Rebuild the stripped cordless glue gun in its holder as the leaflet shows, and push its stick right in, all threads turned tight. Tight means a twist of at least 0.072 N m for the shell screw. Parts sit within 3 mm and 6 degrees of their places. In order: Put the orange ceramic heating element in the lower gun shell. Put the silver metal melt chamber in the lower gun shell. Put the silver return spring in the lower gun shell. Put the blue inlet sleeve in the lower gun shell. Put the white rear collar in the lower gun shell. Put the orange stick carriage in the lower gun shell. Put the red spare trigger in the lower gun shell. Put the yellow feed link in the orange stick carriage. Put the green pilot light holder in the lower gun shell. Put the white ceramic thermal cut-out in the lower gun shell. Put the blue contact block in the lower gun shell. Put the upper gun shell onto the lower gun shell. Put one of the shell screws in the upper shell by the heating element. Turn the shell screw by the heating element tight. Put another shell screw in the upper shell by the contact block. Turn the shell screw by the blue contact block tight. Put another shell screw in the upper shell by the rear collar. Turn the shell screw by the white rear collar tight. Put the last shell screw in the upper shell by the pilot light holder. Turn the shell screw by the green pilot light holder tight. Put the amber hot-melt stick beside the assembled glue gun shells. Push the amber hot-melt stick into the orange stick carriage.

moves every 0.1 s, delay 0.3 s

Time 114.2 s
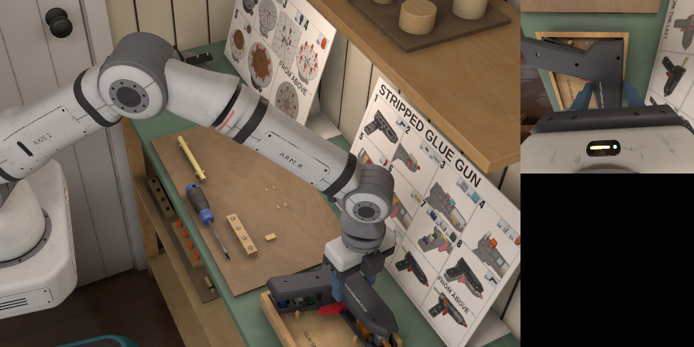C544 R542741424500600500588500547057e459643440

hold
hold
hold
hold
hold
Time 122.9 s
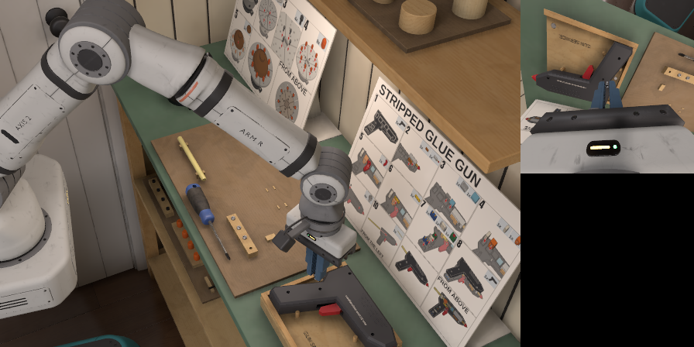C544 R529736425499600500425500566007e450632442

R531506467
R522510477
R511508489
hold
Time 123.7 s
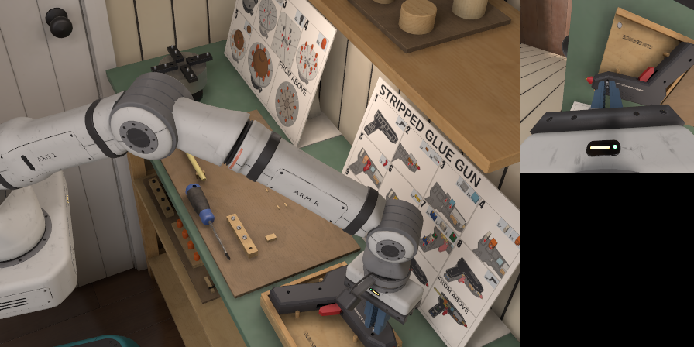C544 R547738405500600499425500566007e462651431

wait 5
R500504500
R501508500501500500500
R500510500
R500507500
hold
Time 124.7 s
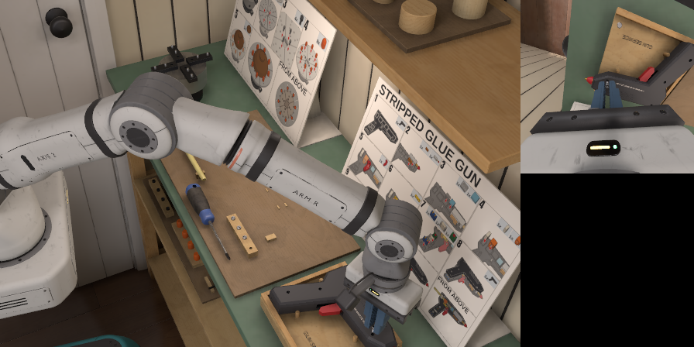C544 R547740406500600500425500566007e463652431

hold
R500500500
hold
hold
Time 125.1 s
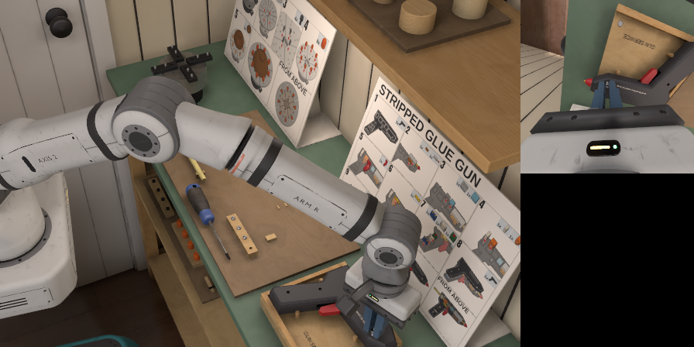C544 R547742406500600500425500566007e463652431

R500503500
R500506500500504500500
R500505500500523500500
R500502500500544500500
R500500500500556500500
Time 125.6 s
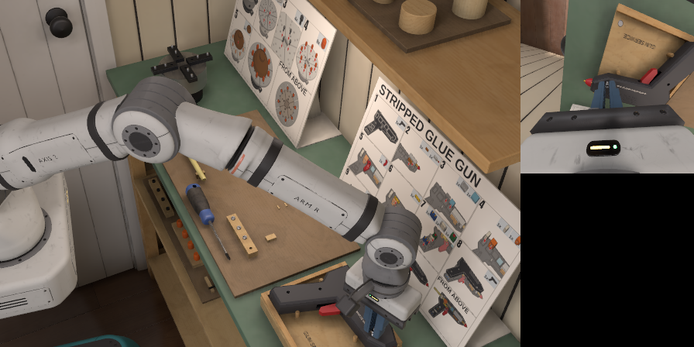C544 R547743406500600500425500566007e464653431

R500500500500558500500
R500500500500558500500
R500500500500558500500
R500500500500558500500
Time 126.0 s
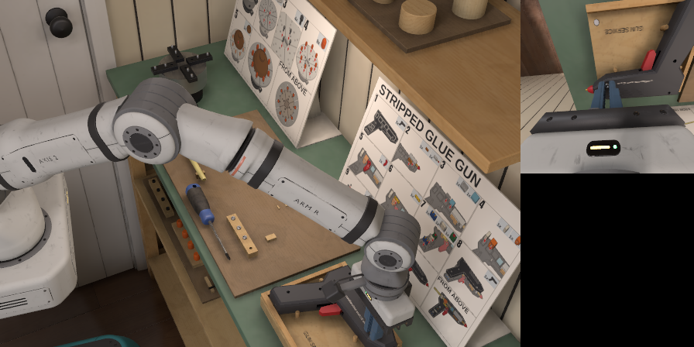C544 R547743406500600500476500597007e464653431

R500500500500558500500
R500500500500559500500
R500500500500559500500
R500500500500558500500
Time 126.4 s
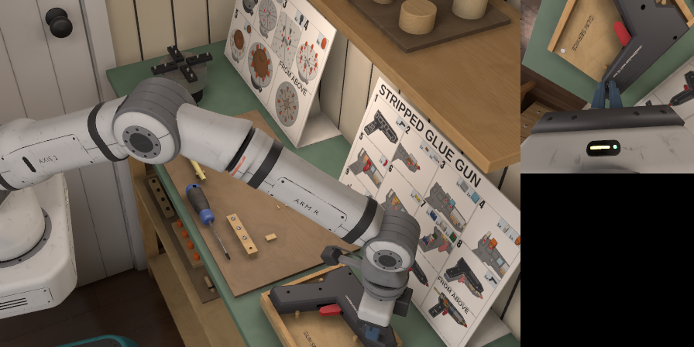C544 R547743406500600500554500584007e463653431

R501500500500558500500
R501500501500558500500
R501500501500558500500
R501500501500558500500
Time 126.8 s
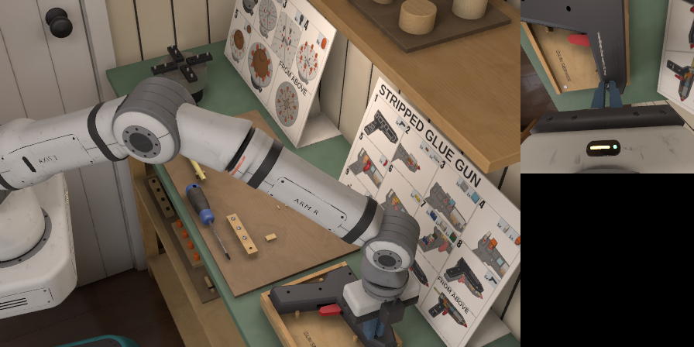C544 R547744405500600500598500519007e464653431

R501500501500559500500
R501500500500559500500
R501500500500558499500
R501500500500558499500
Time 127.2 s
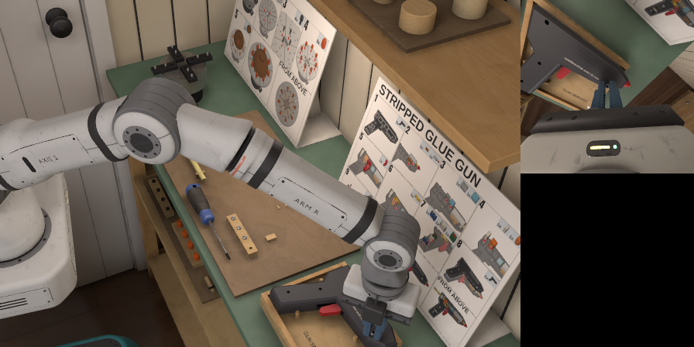C544 R547744405500600500581500442007e464653431

R501500500500555499500
R501500500500536500500
R501500500500515500500
hold
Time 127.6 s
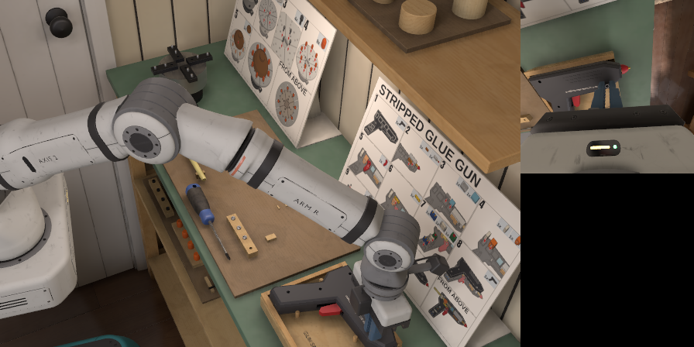C544 R547744406500600500513500401007e464653431

hold
R501500500500499500510
R501500500500499500506
hold
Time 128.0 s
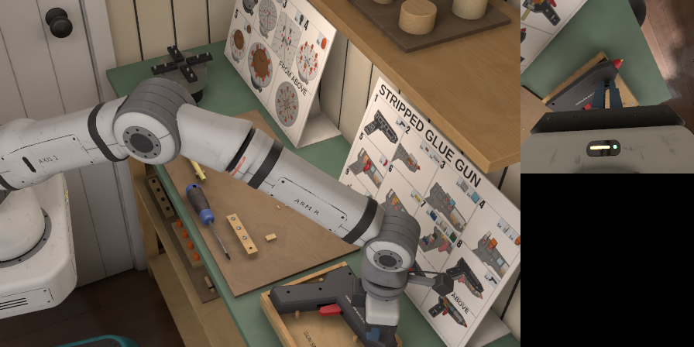C544 R547744406500600500491500400007e464653431

hold
R500500500500496499500
R500500500500477499500
R500499500500456500500
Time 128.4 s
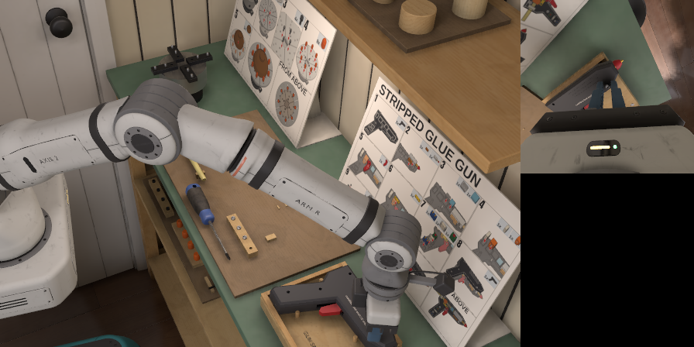C544 R547744406500600500491500400013e464653431

R500499500500443500500
R500500500500440500500
R499500500500440500500
R500500500500440500500
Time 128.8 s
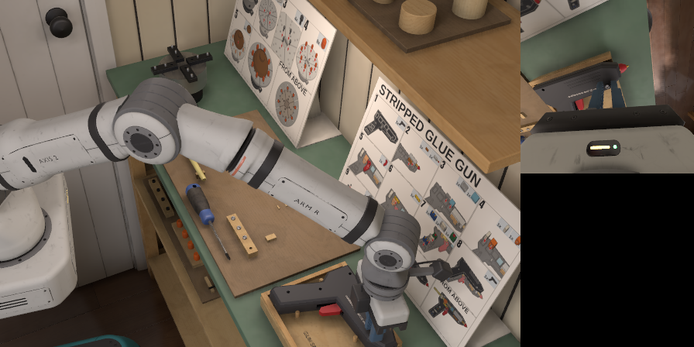C544 R548744406500600500541500409013e464653431

R500500500500440500500
R500500500500440500500
R499499500500440500500
R500499500500440500500
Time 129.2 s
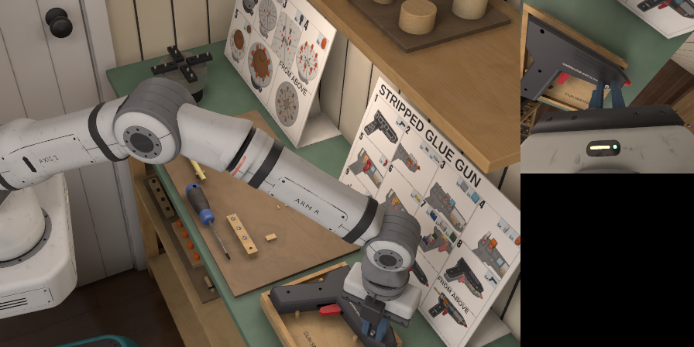C544 R548744406500600500595500469013e464653431

R500500500500440500500
R500500500500440500500
R500500500500441500500
R500499499500441500500
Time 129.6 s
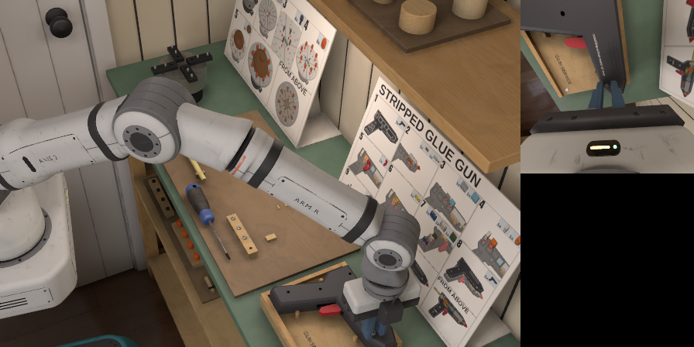C544 R548744406500600500587500550013e464653431

R500500499500440500500
R499500500500440500500
R499500500500440500500
R500499500500440500500
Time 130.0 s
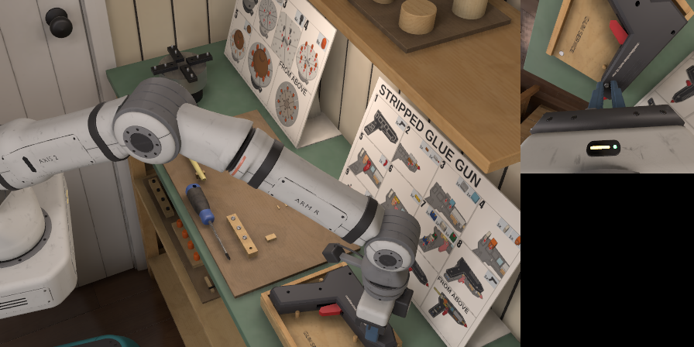C544 R548744405500600500521500598013e464653431

R500500500500440500500
R500500500500440500500
R500500500500440500500
R500499500500440500500
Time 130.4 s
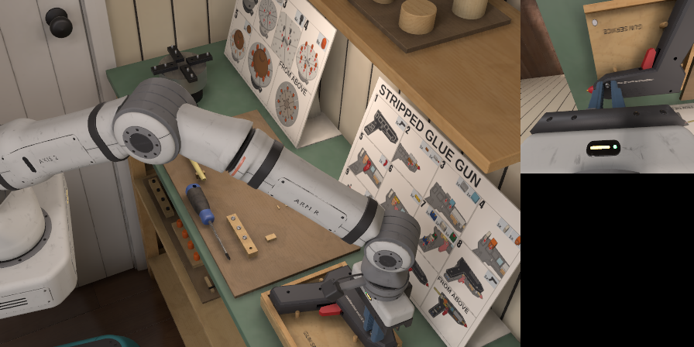C544 R547744406500600500442500581013e464653431

R500500500500441500500
R500500500500441500500
R500500500500440500500
R499500500500440499500
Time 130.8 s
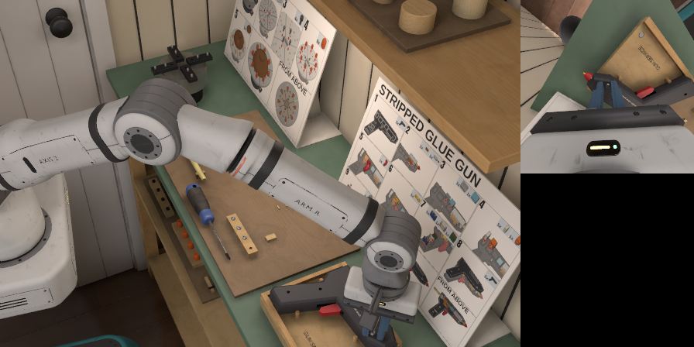C544 R548744406500600500401500511013e464653431

R499499500500440499500
R499499500500444500500
R501500500500463500500
hold
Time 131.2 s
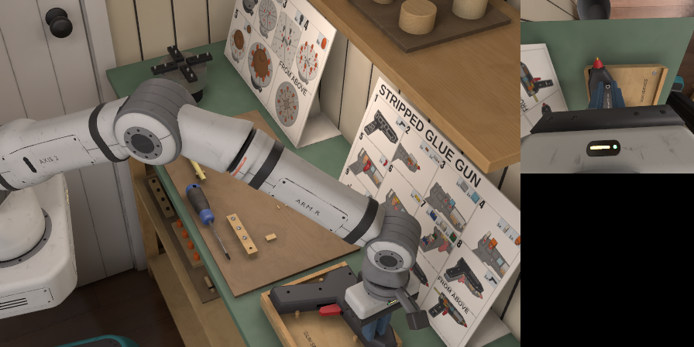C544 R547744406500600500432500427013e464653431

R500500500
R499499500500500500500
hold
hold
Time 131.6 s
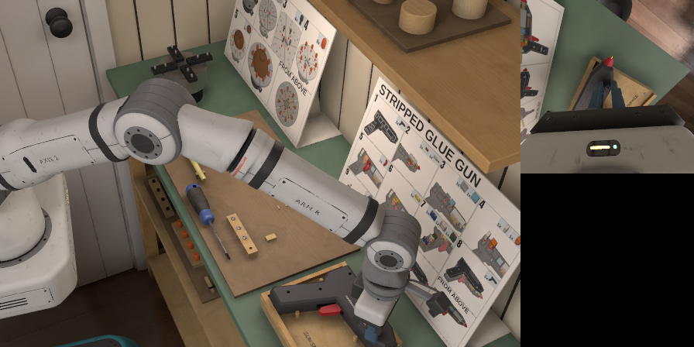C544 R547744406500600500450500413013e464653431

R500502500
R500504500
R500504500
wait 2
R500499500
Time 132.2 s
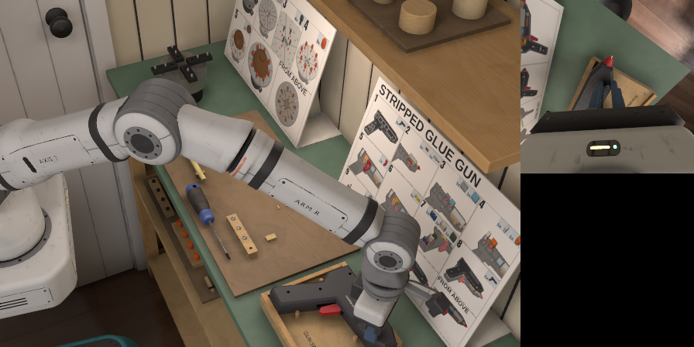C544 R547745406500600500450500413013e464653431

R500498500500500500487
hold
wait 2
R500499500500504500500
R500499500500523500500
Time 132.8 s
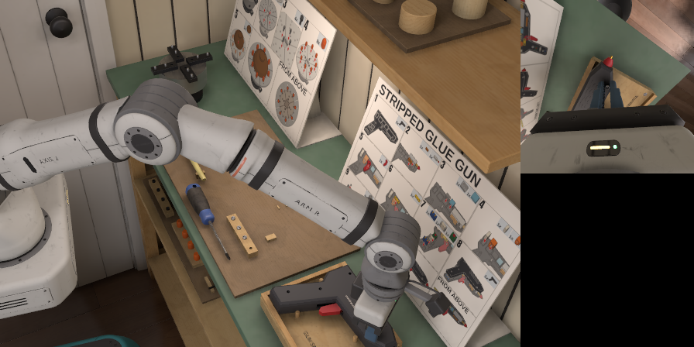C544 R547744406500600500450500413008e464653431

R500499500500544500500
R500499500500557500500
R500499500500560500500
R500499501500560500500
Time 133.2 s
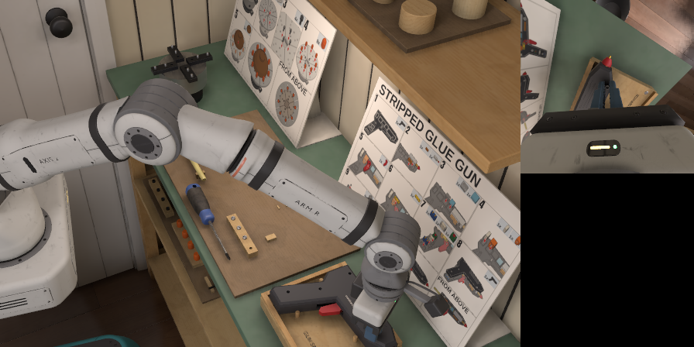C544 R547744406500600500434500425008e464653431

R501499501500559500500
R501499501500559500500
R501499501500560500500
R501499501500560500500
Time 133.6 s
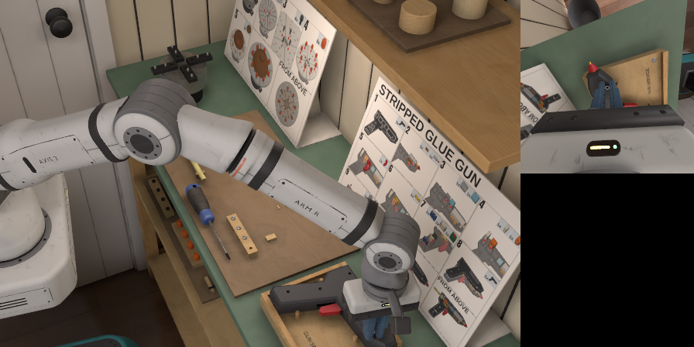C544 R547744405500600500400500498008e464653431

R501499500500560499500
R501499500500559499500
R501499500500559499500
R502499500500560500500
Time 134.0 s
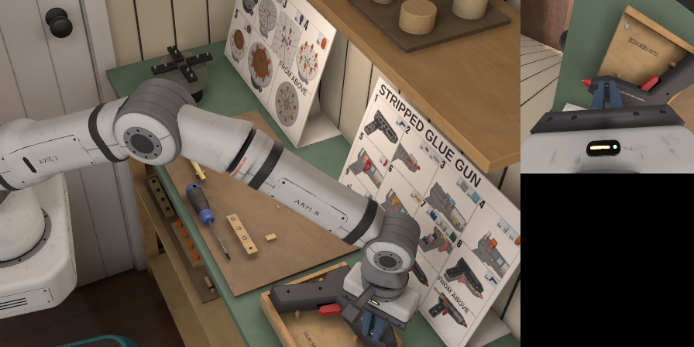C544 R547744406499600500431500573008e464653431

R502499500500560500500
R502499500500560500500
R502499500500559499500
R502499499500559499500
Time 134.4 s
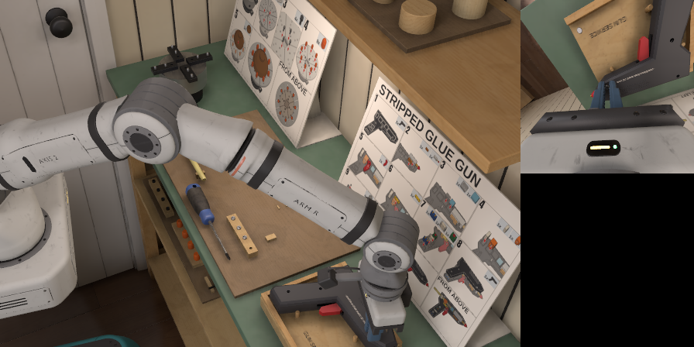C544 R547744406499600500508500600008e464653431

R501499499500560499500
R501499499500560499500
R501499499500560499500
R501499499500560500500
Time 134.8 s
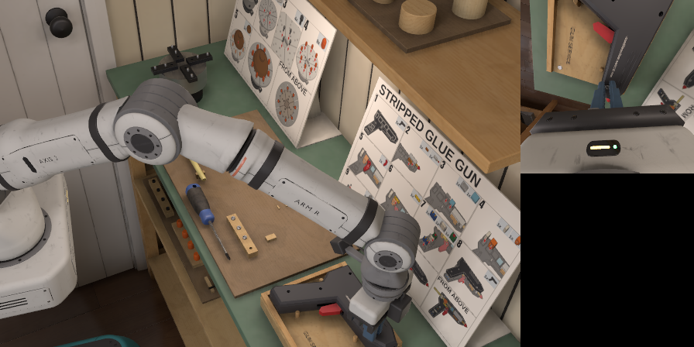C544 R547744406499600500579500562008e464653431

R501499499500560500500
R501499499500559500500
R500499499499559500500
R500499499499560500500
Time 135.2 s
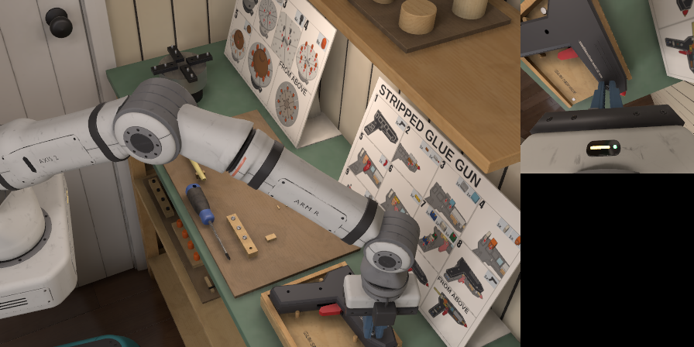C544 R547744406500600501599500483008e464653431

R500499499500560500500
R500499499500560500500
R500499500500556500500
R500499500500536500500
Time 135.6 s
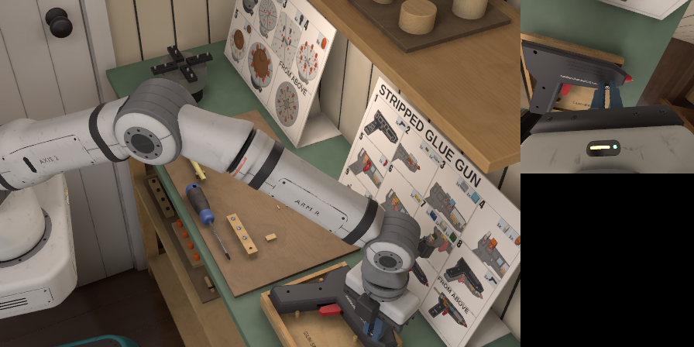C544 R547744406500600500554500416008e464653431

R500499500500515500500
hold
hold
hold
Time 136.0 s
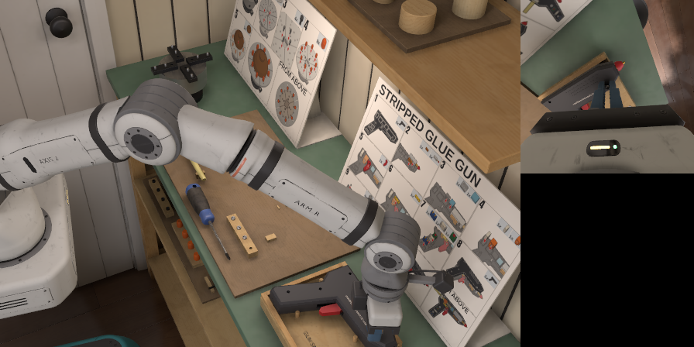C544 R547744406500600500494500400008e464653431

hold
R500498500
hold
hold
R500498500500500500510
R500498500500500500505
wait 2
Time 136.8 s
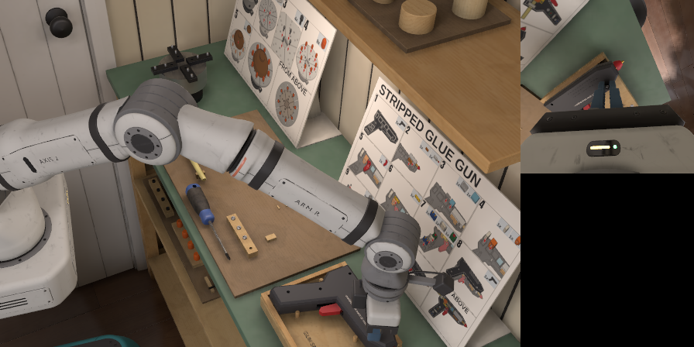C544 R547744406500600500493500400008e464653431

R500501500500499500500
R499501500500483500500
R499500500500461500500
R500499500500446500500
R500499500500441500500
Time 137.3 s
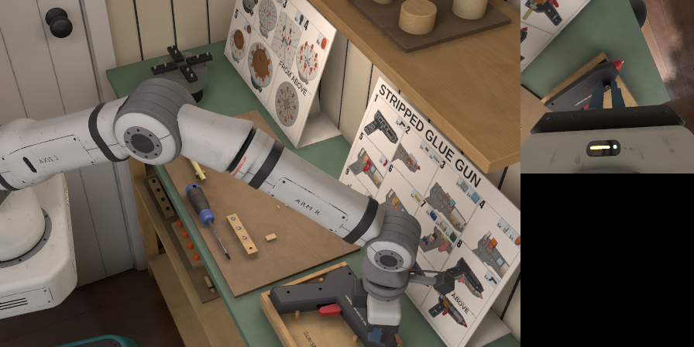C544 R548744406500600500495500400013e464653431

R500500500500440500500
R500500500500440500500
R500500500500441500500
R500500500500441500500
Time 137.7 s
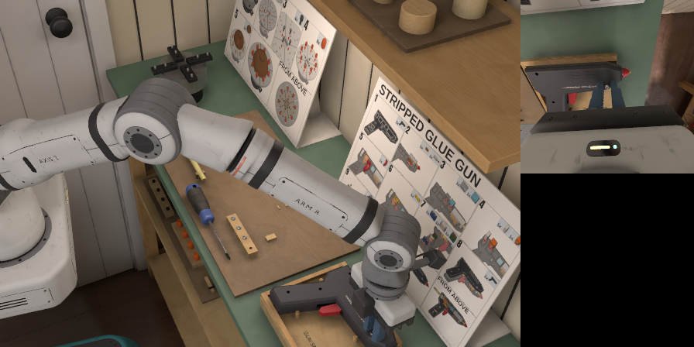C544 R548744406500600500571500430013e464653431

R499500500500440500500
R499499500500440500500
R500499500500440500500
R500500500500441500500
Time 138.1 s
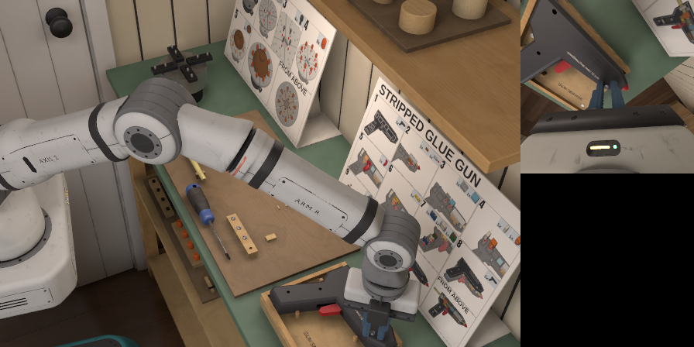C544 R548744406500600500600500495013e464653431

R500500500500441500500
R500500500500440501500
R500499500500440500500
R500500500500440500500
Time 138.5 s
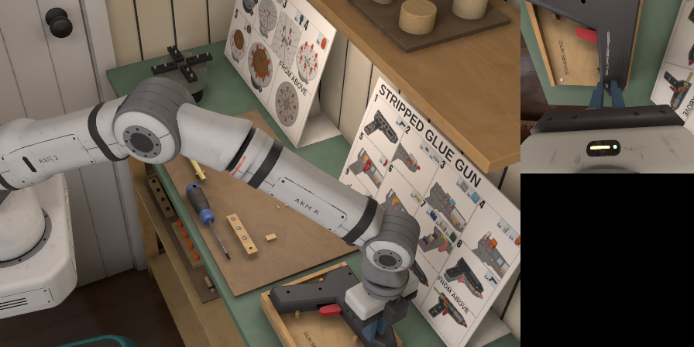C544 R547744406500600500571500570013e464653431

R499500500500441500500
R500500500500441500500
R500500500500440500500
R500499500500440500500
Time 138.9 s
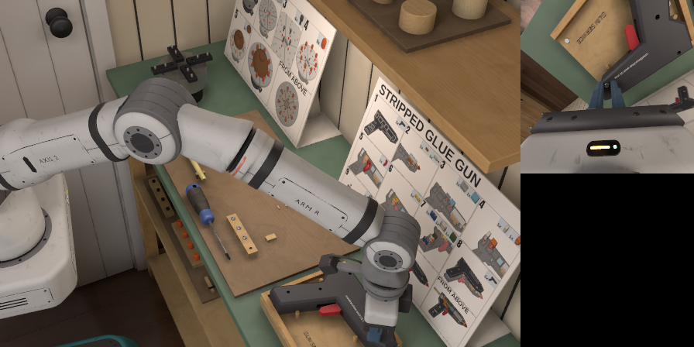C544 R548744406500600500495500600013e464653431

R499499500500440500500
R500500500500441500500
R500500500500441500500
R500500500500440500500
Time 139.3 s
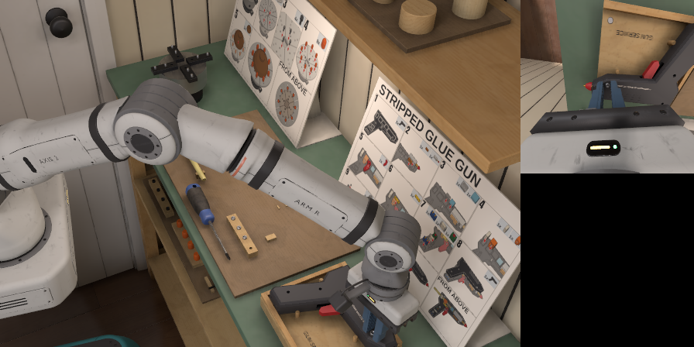C544 R548744406500600500423500564013e464653431

R500500500500440500500
R500500500500440499500
R500500500500441499500
R499499500500441500500
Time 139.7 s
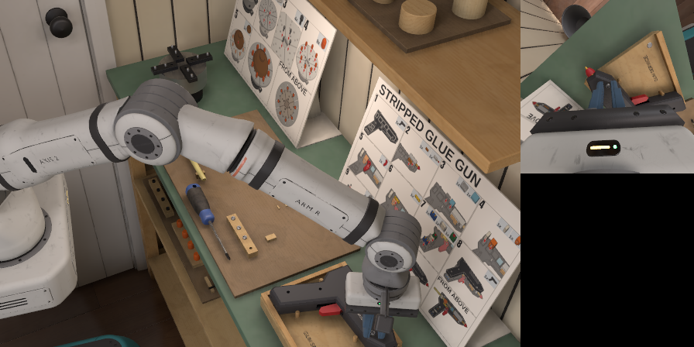C544 R548744406500600500401500486013e464653431

R499499500500457500500
R500500500500479500500
hold
hold
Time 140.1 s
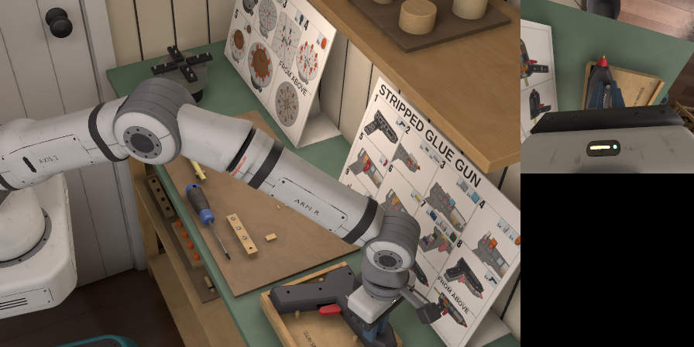C544 R547744406500600500442500418013e464653431

hold
hold
hold
R500500500500500500487
hold
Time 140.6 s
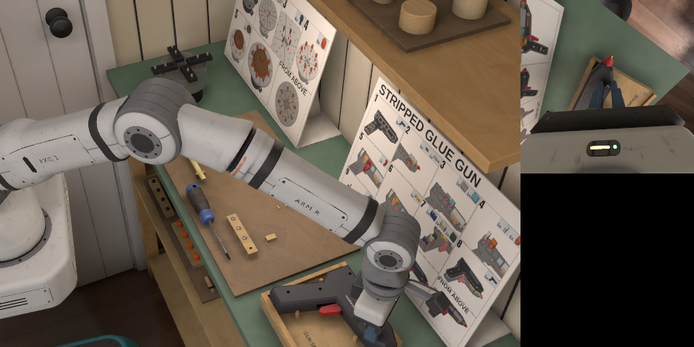C544 R547744406500600500450500413013e464653431

hold
hold
R500500500500504500500
R500500500500523500500
R500500500500544500500
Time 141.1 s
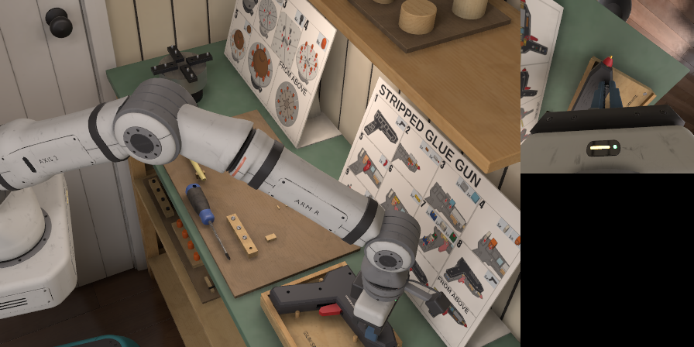C544 R547744406500600500450500413007e464653431

R500500500500557500500
R500500501500560500500
R501500501500560500500
R501500501500559500500
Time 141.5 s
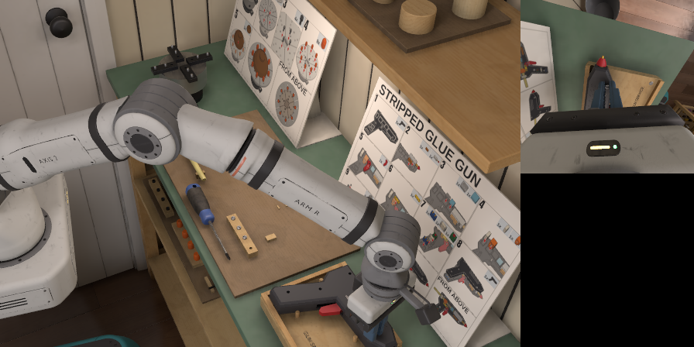C544 R547744405500600500414500448007e464653431

R501500501500559500500
R501500501500560500500
R501500501500560499500
R502500501500560499500
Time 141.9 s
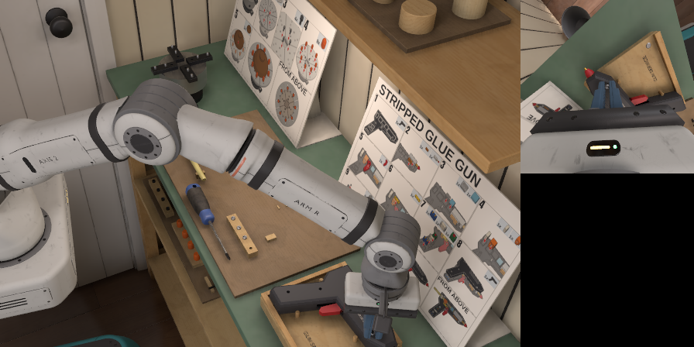C544 R547744405499600500404500528007e464653431

R502500501500559500500
R502500500500559500500
R502500500500560499500
R502500500500560499500
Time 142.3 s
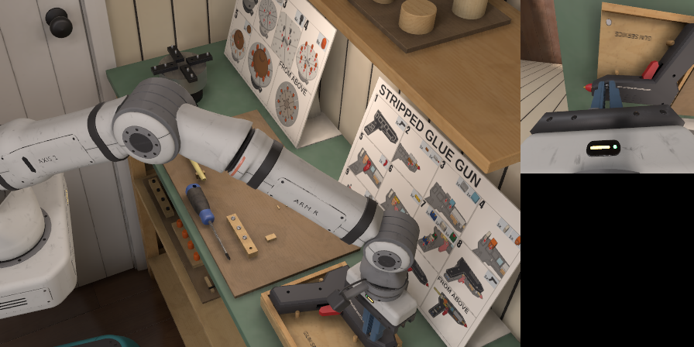C544 R547744406499600500466500594007e464653431

R502500500500560499500
R502500500500559500500
R502500500500559500500
R502500499500560499500
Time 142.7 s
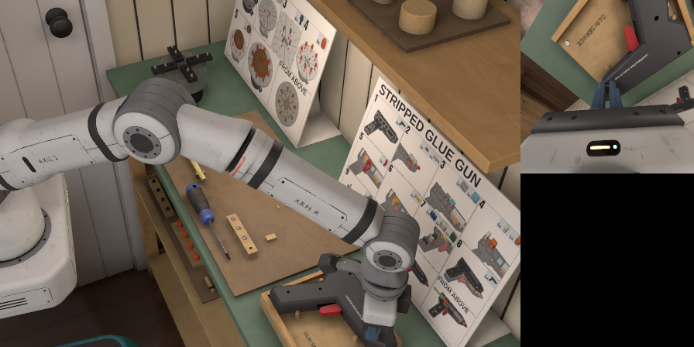C544 R547744406500600500538500593007e464653431

R502500499499560499500
R502500499499560499500
R501500499500559500500
R501500499500559500500
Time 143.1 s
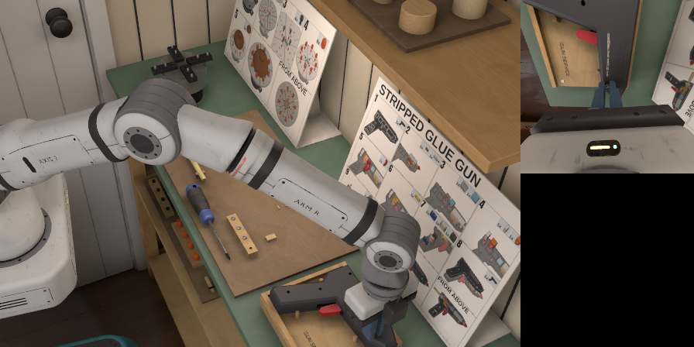C544 R547744406500600500594500534007e464653431

R501500499500560500500
R501500499499560500500
R501500499499560500500
R500500499499560500500
